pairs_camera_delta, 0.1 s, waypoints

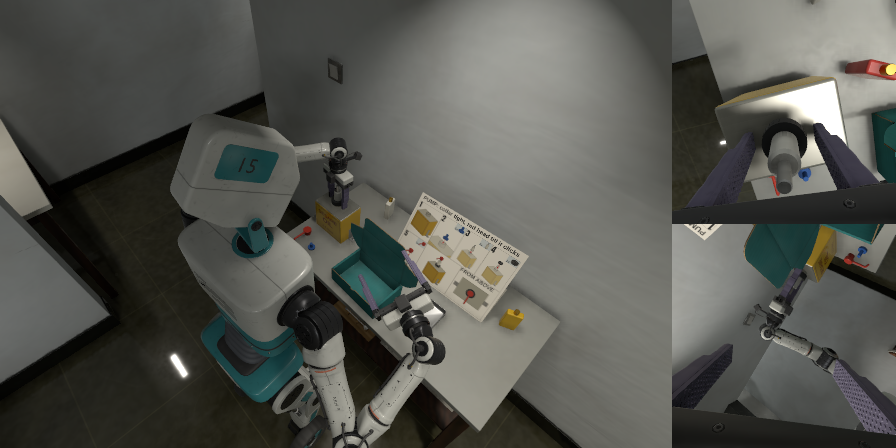R 135 123 1046, -32 -67 66, -87 49 8, 128. L 8 -98 1504, 0 65 76, 60 61 -52, 74. Base. Camera 1252, 0 -65 -76

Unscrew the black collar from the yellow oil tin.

R: position x=+0 y=-1 z=+0 | L: position x=+0 y=+0 z=+0 grip=-40 | base forward=+0 left=+0 turn_left=+0.0
